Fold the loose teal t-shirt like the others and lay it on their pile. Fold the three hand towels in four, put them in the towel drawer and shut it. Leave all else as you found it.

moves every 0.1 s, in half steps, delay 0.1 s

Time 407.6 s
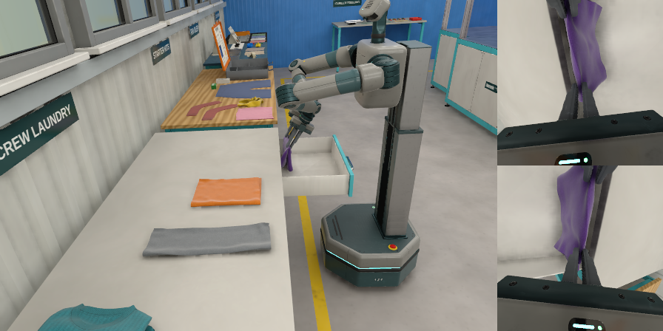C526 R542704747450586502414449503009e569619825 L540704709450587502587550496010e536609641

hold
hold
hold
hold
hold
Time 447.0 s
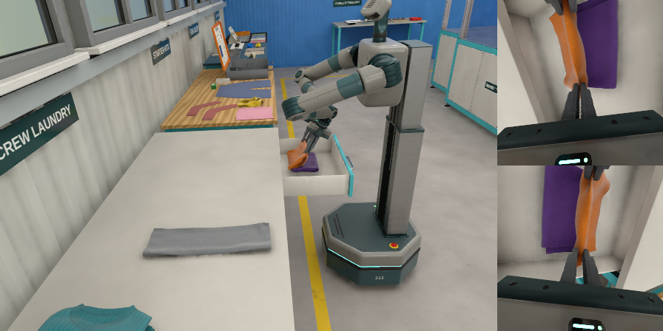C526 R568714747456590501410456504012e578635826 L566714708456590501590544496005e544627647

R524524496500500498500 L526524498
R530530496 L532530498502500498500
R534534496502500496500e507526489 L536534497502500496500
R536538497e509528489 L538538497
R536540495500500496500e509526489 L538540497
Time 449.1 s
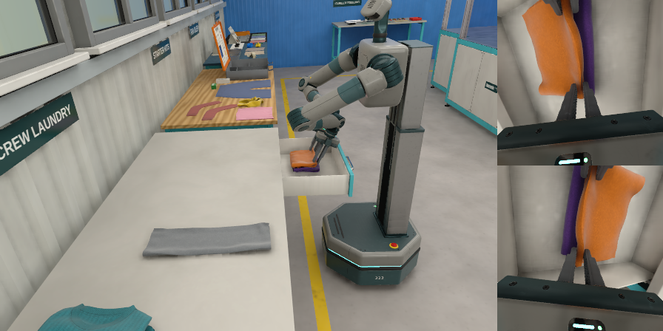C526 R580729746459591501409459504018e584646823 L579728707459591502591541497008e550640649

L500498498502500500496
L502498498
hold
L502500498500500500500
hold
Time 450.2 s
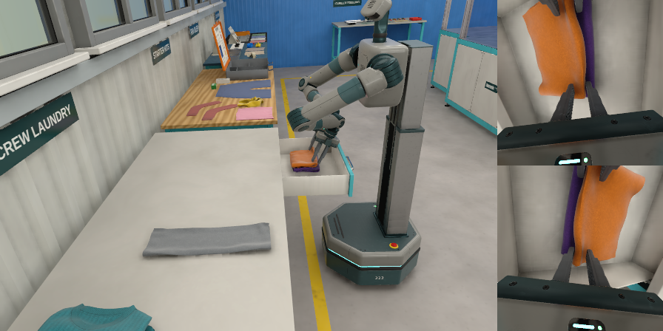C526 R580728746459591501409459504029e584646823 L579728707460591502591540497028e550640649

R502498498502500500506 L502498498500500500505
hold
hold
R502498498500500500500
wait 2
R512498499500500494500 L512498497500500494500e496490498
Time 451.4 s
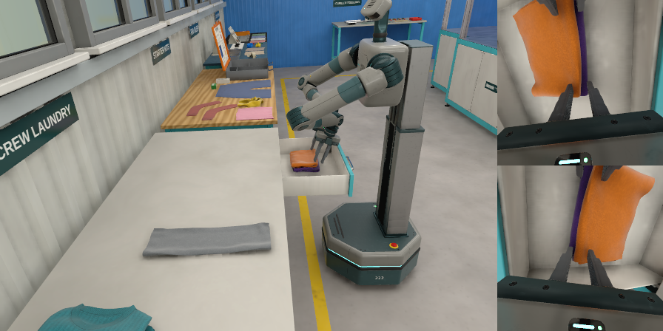C526 R586728746472596501404472504035e583643824 L584728707473596501596527496033e549638646

R528462498499500462500e469444510 L528462498499500462500
R520444499499500464500e465434511 L520444499499500466500
R508432497498500472500e465430511 L508434499500500472500
R496432498499500480500e471436510 L496432500501500480500
R480440499499500486500 L480440499501500486500
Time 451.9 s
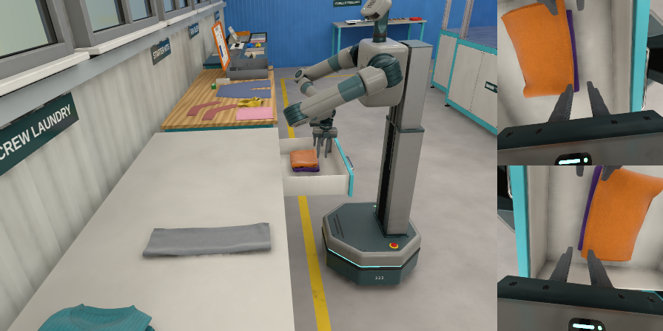C526 R589718746494600500400494504035e577632827 L587718707494600500600506496033e544629640

R466448501 L466448501
R456456499502500494500 L456458499500500494500
R454464499 L452464502
R454472499500500496500 L454472501500500496500e489458481
R458478501500500496500 L458478501e491464483
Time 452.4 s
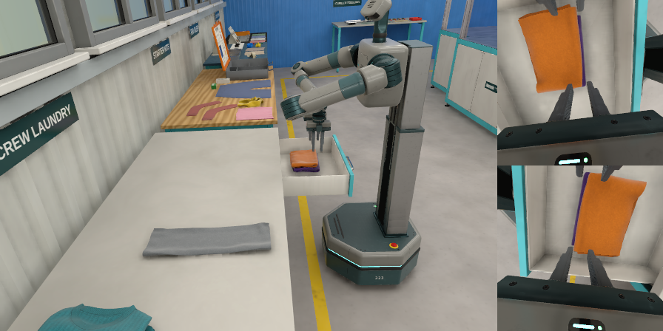C526 R581709746499600500400499504035e573622828 L579709707499600500600501496033e541620635

R470486500 L470486500500500498500
hold
hold
hold
hold
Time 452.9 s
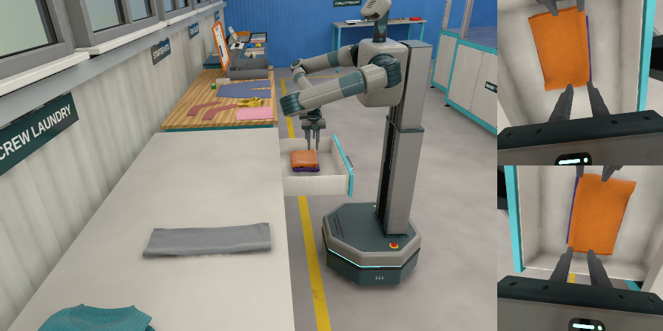C526 R577708747500600500400500504035e572619828 L575708707500600500600500496033e540617634

R483482491500500500503 L485482493500500500503
R467466484500500500505 L467466488502500500506
R448452478 L451454486
R442450476500500500503 L443450484502500500504
R436448475498500500500 L437450485502500500500
R432452475498500500503 L433452485502500500503
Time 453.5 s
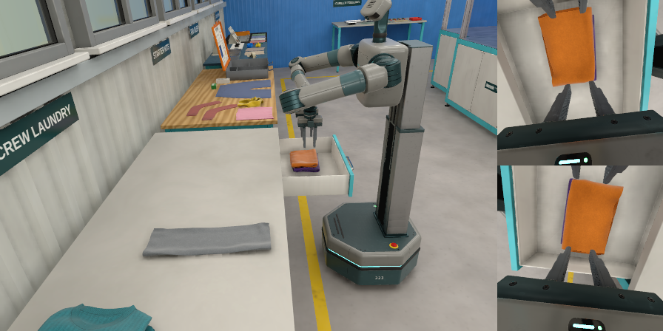C526 R569701743500600499400500504043e568613826 L567701705500600500600500496043e539609628

R428456473 L427456485
R420460472 L421462484502500500500
R412464470498500500500e472468470 L413466484
R403468469496500500504e472468468 L406470483504500502503
R397470467 L398472481
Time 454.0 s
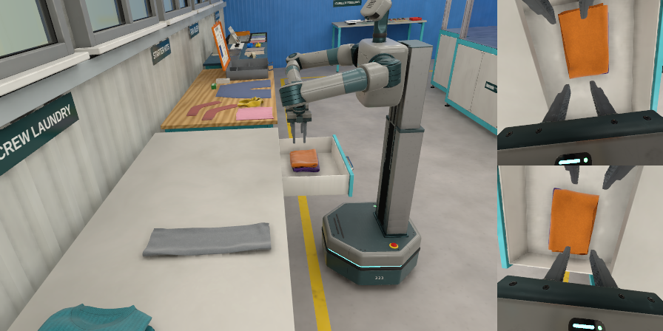C526 R553693738501600498400501504050e563606820 L551693702501600502600499496049e539601620

R391472466496500502500 L392474482504500502500e504472470
R385476464 L384476482
R381480465496500502500 L380478483504500500503
R379486467 L380486483
R379490469496500502503 L381490485
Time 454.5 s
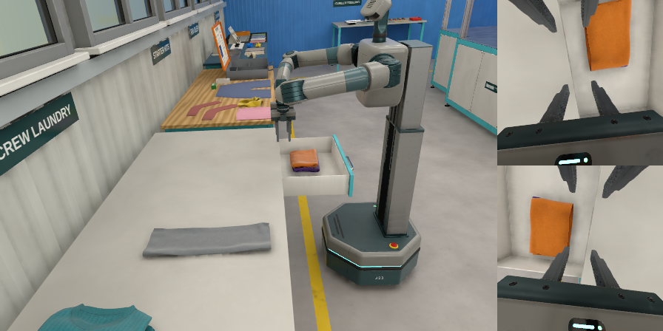C526 R530689732501600496400501504050e556603811 L528689699501600504600499496052e540597616

R382494471 L383494487502500502500
R384498472 L385498488e497506518
R388500474 L387500488502498502500e496508526
R390500474 L389500488e495510534
R396502476 L395502490e495514540
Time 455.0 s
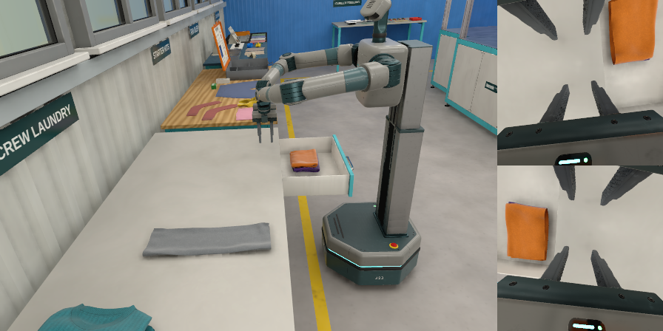C526 R505688726501600494400501504053e550603798 L504688697501600506600499496052e539598619

R400504477498502502500 L401504491502500502500e493516547
R406506481 L405504493
R410508483 L411506495
R417508484e479510407 L415506494
R421508486 L421508494
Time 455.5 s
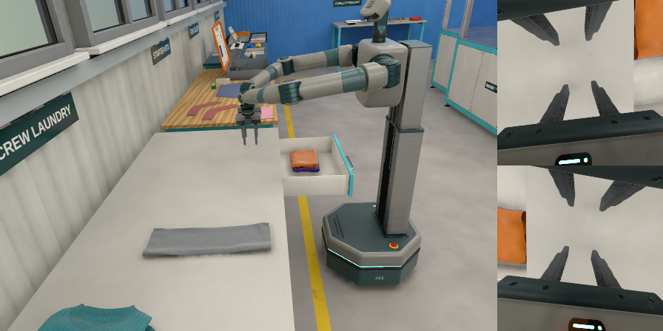C526 R485689722501600493400501504053e546606782 L484689695502600507600499496052e538601629

R423510486 L423510496
R429510487 L429512495500500504500
R451508492 L452508498
R474504496 L476504498
hold
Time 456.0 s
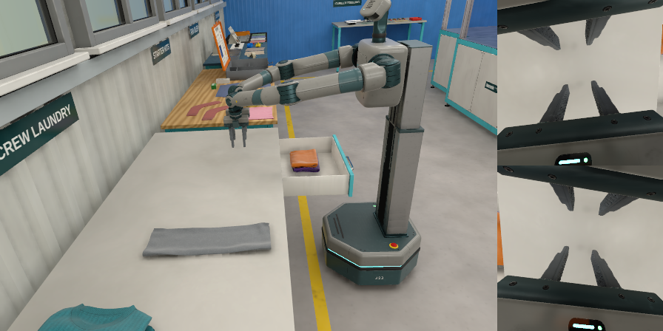C526 R471691719501600493400501504053e544608766 L470692694501600507600499496052e538605641

hold
R504498502500500502500
hold
L502498500
hold
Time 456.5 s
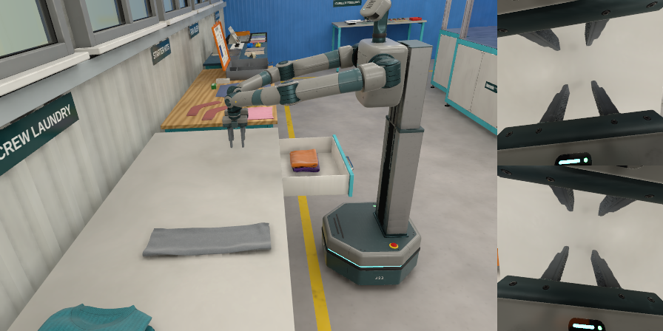C526 R470692719500600493400500504053e544608766 L469692694500600507600500496052e538605642

hold
hold
hold
R506496502 L506496502
hold
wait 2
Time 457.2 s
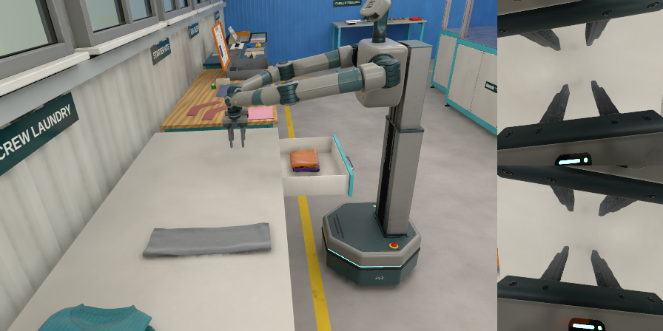C526 R470692719500600493400500504053e544608766 L470692695500600507600500496052e538605641

hold
B500501500
B500505500
R504498500 B501511500
B501518500
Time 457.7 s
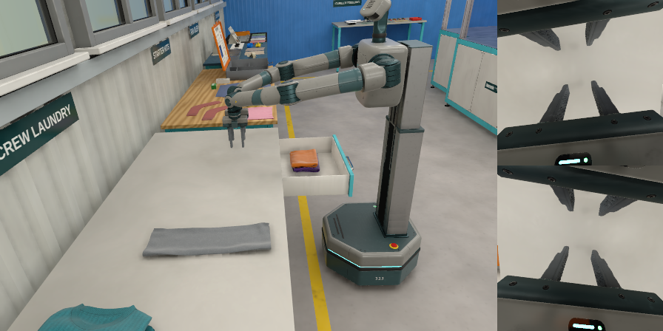C526 R470691718500600493400500504053e543608764 L469692693500600507600500496052e538605639

B502524500
B502529500
B502534500
B502539500
B503544500
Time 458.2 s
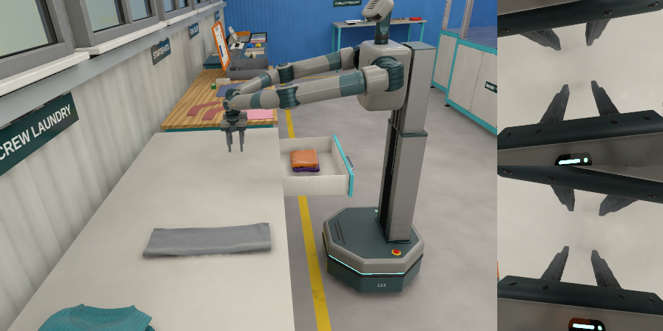C526 R469692702500600493400500504053e542608748 L468692677500600507600500496052e536605623

B503549500
B504554500
L504498496 B504558500
B504562501
B504565501
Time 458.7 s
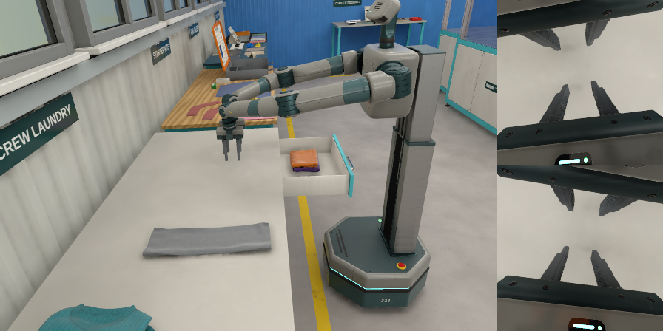C526 R465692672500600493400500504053e539608719 L464692648500600507600500496052e533605594

B504568500
B505570500
B505572500
B505574500
B505575500
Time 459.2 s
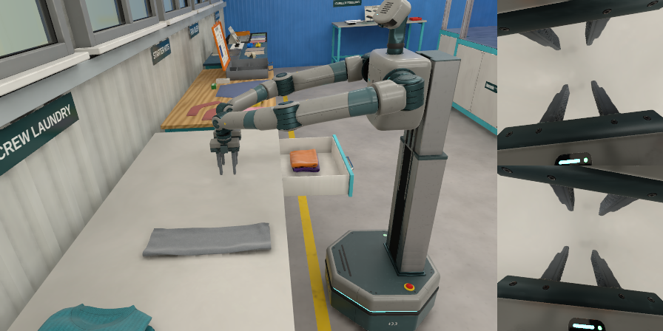C526 R461692635500600493400500504053e534608682 L460692610500600507600500496052e529605557

B505576500
B505576500
B505576500
B505574500
B504573500
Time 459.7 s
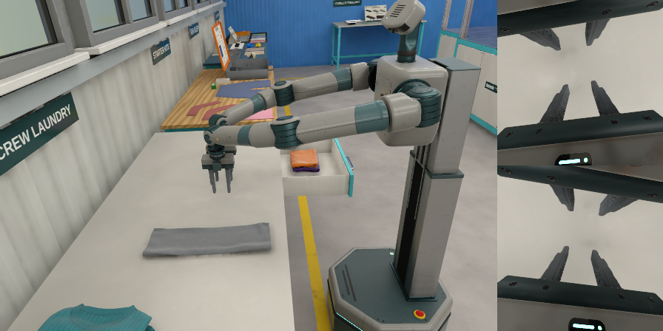C526 R457692595500600493400500504053e530608642 L456692570500600507600500496052e524605517

B504572501
B504570501
B505567500
B505564500
B504560500
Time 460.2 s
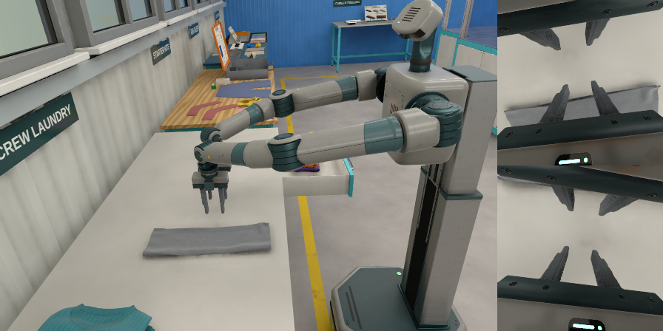C526 R453691558500600493400500504053e526608605 L452692533500600507600500496052e521605480

B503556500
B503552500
B503548500
B503543500
B503538500
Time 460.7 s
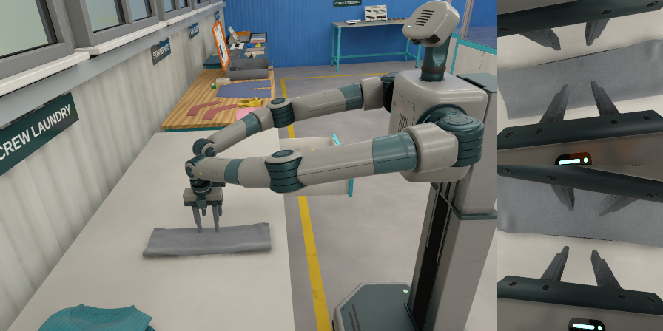C526 R450691531500600494400500504053e523608578 L449692506500600507600500496052e518605453

B502532500
B502527500
B501521500
B501515500
B501509500
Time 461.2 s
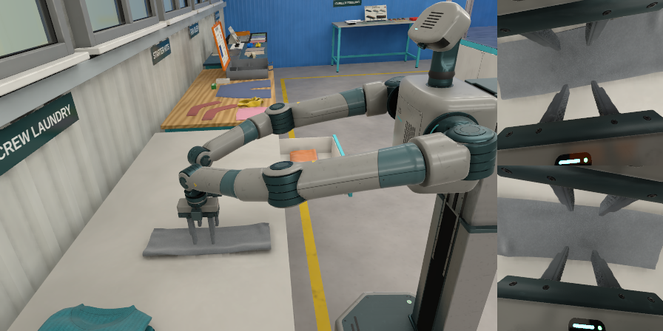C526 R449692518500600494400500504053e522608565 L448692493500600507600500496052e517605440

hold
hold
hold
hold
hold
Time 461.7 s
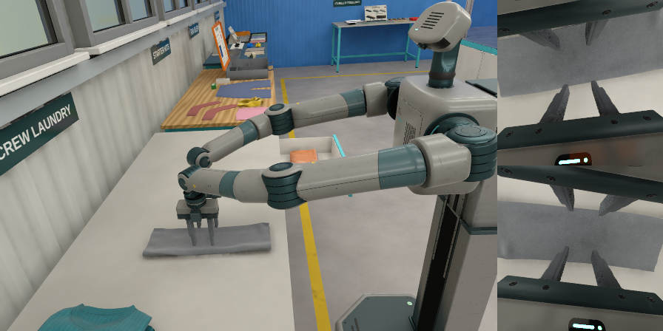C526 R449692517500600493400500504053e522608564 L448692493500600507600500496052e516605439

hold
hold
hold
R504498502 L504498502
R504506506500498500500 L504506506500498500500
R505518514 L507518512
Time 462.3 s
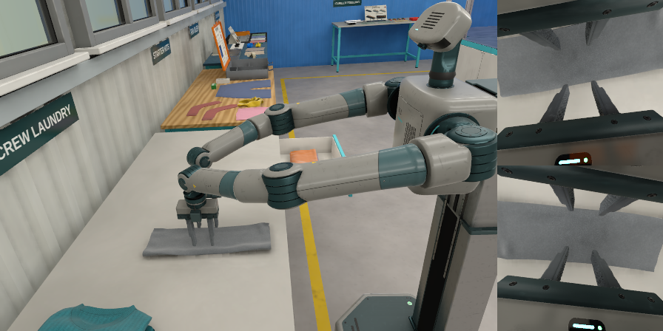C526 R449692517500600493400500504053e522608564 L448692493500600507600500496052e516605440

R504532522500496500500 L508532521500496500500
R504540528500494502500 L510540527500494500500
R504540528498494502500 L510540529500494500500
R504534524498494502500 L508534523500494500500
R503522516500496500500 L507520516
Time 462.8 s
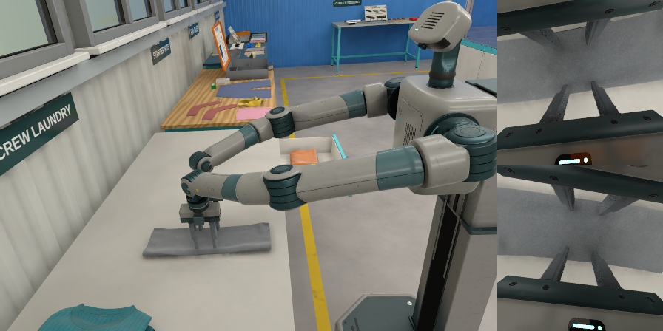C526 R449699522500600493400500500053e523612567 L449699498500600507600500500052e517611446

hold
L504502502
L504498500
hold
hold
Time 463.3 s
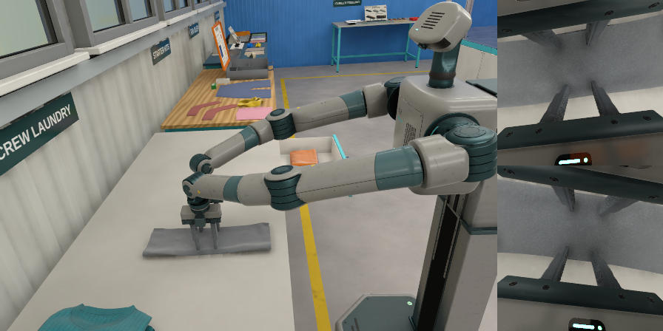C526 R449701523500600493400500499053e523613566 L449701499500600507600500501052e518612447

R504500500 L504498500
R504502500 L504502498
R504506500 L504506500
R504508500 L504508500
R504510500 L504508500
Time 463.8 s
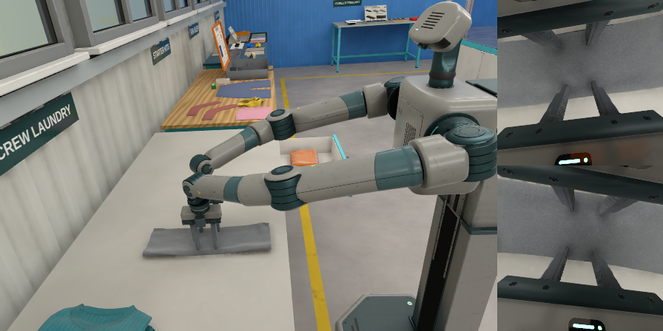C526 R449702523500600493400500499053e523614566 L449702499500600507600500501052e518612448

R504510500 L504508500
hold
L504504500
R504506500500500500493 L504504500500500500493
hold
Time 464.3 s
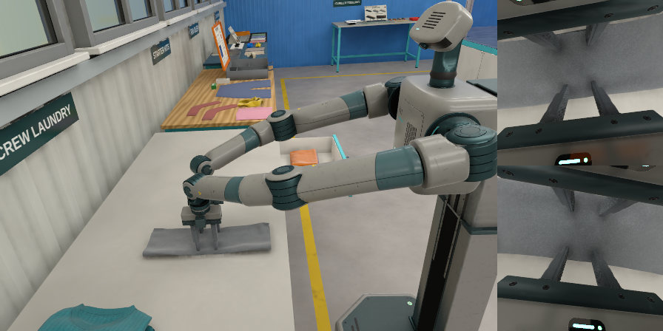C526 R449702523500600493400500499046e523614565 L449702499500600507600500501045e518613449

L504506500
hold
R504506500500500500495 L504506500500500500495
hold
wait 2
R504506500498500500493 L504506498500500500494
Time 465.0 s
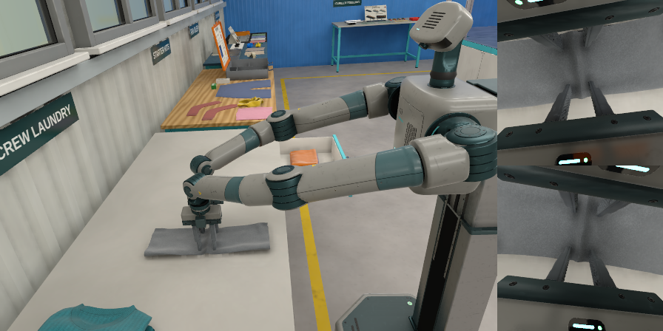C526 R449702523500600493400499499042e523614565 L449702499500600507600500501041e518613449

hold
hold
hold
R504508500500500500495 L504506498500500500494
hold
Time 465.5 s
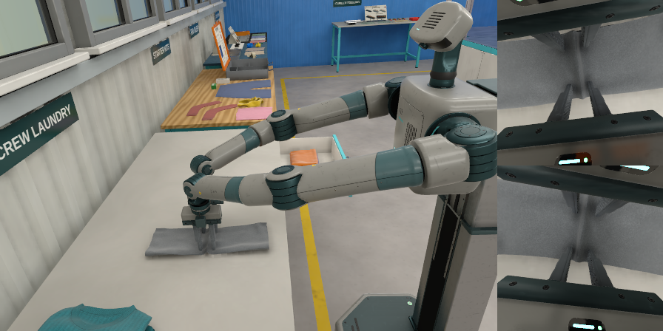C526 R449702523499600493400499499032e523614566 L449702499500600507600500501030e518613449

hold
R504506500
R504506500500500500493 L504508498500500500494
hold
L506506498
hold
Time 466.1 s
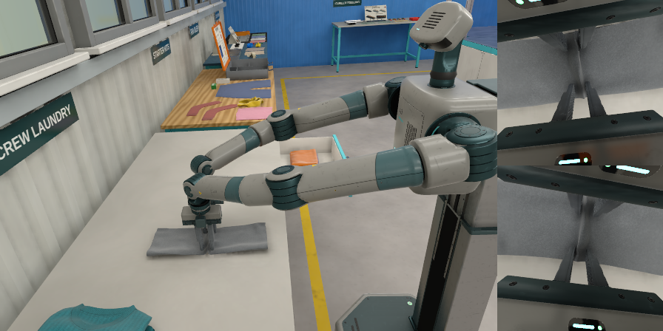C526 R449702523499600493400499499025e523614566 L449702499500600507600500501025e518613449

R504508502500500498494 L504506498500500498494
hold
R504506502 L504508498
hold
R504508502500500500493 L504506498500500500493
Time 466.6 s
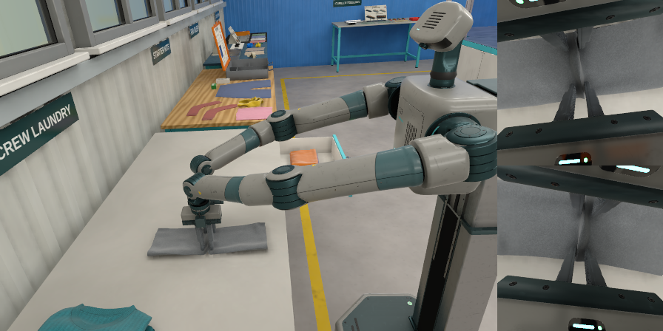C526 R449702523500600492400500499021e523615565 L449702499500600507600500501021e518613449

hold
hold
R504506502
R504506502502502500492 L504508498500500500492
hold
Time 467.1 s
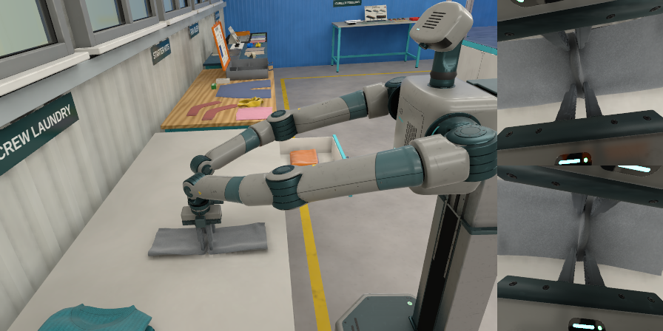C526 R449702523499600492400499499014e523614565 L449702499500600507600500501014e518613449

L506506498
R504508502500500500500
R504508502500500500493 L504506498500500500493
R504506502 L504508498
R504506502500500498494 L504508498500500500494
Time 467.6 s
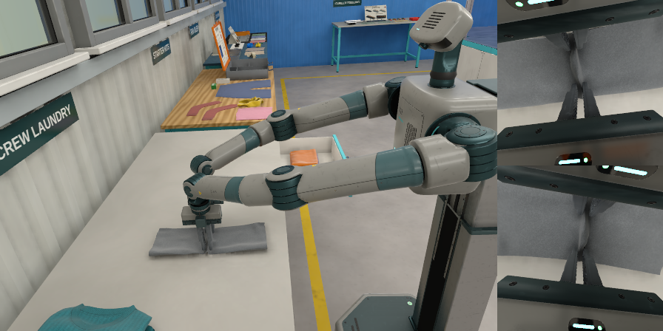C526 R449702523499600493400499499010e523614566 L449702499500600507600500501012e518613449

R504506502500500498495 L504506498500500500494
R504508502500500498495 L504506498500500500494
R504508502500500500495
hold
L504508498
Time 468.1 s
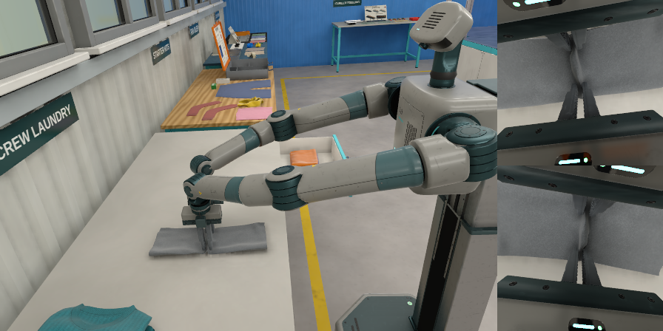C526 R449702523500600493400499499009e523615565 L449702499500600507600500501012e518613448

hold
hold
L504506498
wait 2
R502492502 L504492496
R502476502 L504476496500500498500
R502462502 L504462496
R504450502 L504450496
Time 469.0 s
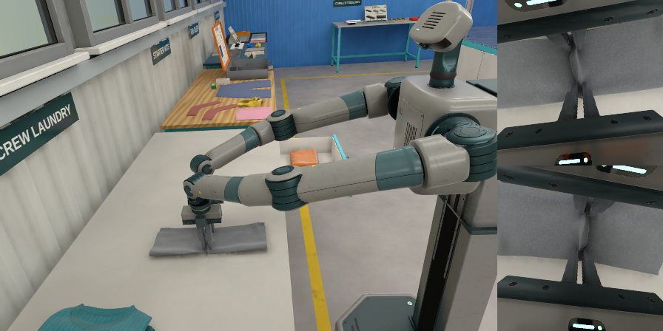C526 R449701523500600493400499499009e523613567 L449701499500600507600500501011e518611447

R506442502 L506442496
R504436502 L506438498
R502434502 L504434496
R502432502 L504432498
R502428502 L502430498
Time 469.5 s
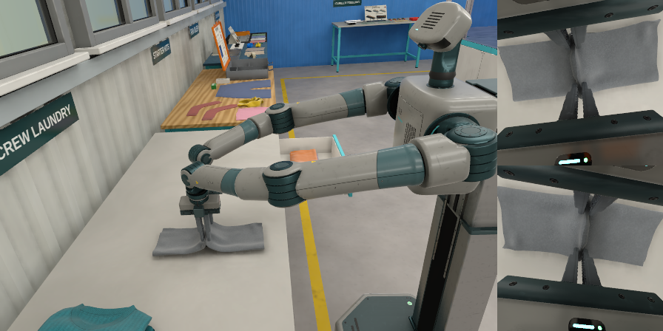C526 R449689523499600492400499499009e522607571 L449689499500600507600500501010e516605443

R504424502502500498500e494456496 L502424498e496456504
R504420502502500500500 L504422498
R506418502 L506418496
R510418501502502502500 L510418495498500502500
R514418501500502504500 L512418497
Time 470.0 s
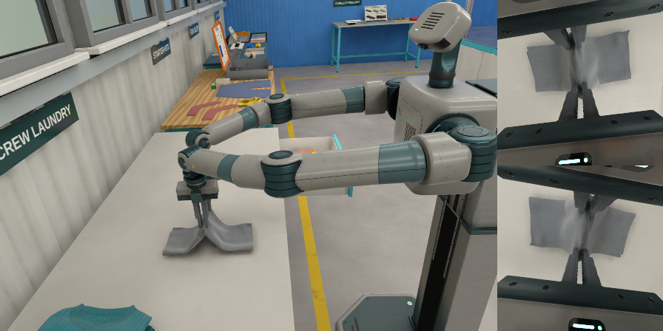C526 R449674523499600493400499499009e522598574 L449674499500600507600500500010e515595440

R518420503500504504500 L518420499498502504500
R522422502500504504500 L520422499500502504500
R526426502 L524424498500504504500
R530430500500504504500e504460522 L528430496500504504500e502458474
R530434500 L528434496
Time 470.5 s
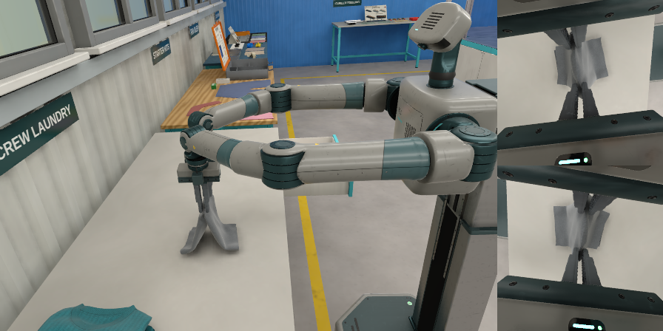C526 R452659523497600493400497502009e523589581 L452659499497600507600503499010e515586433

R530438500 L528440498500502504500
R530444502500502502500 L528444498
R530448500500502502500 L526448498498502504500
R528452500500502504500 L526450498
R526456500 L524456496498502502500
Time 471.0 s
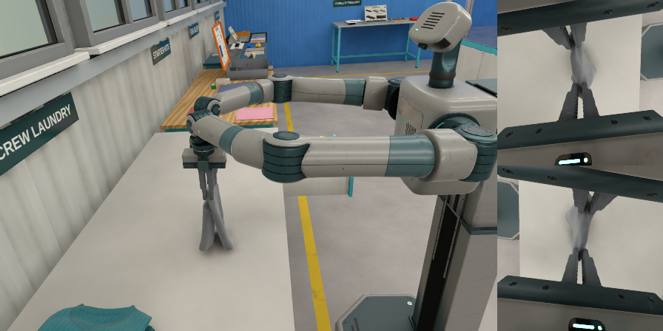C526 R458647523494600493400494503009e524583586 L457647498495600507600506498010e516579428

R520470501502502502500 L518468497
R512482501
hold
hold
hold
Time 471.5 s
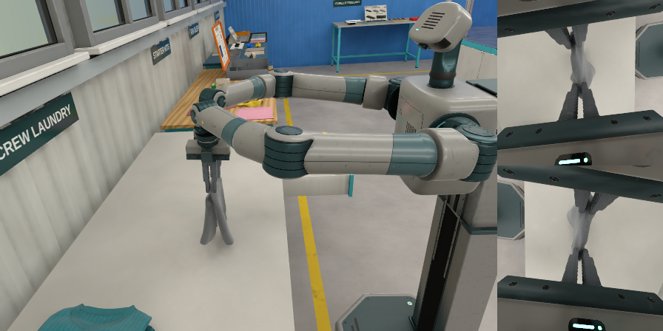C526 R460643523493600493400494504009e525581588 L459642498494600507600506497010e517577426

hold
hold
hold
hold
hold
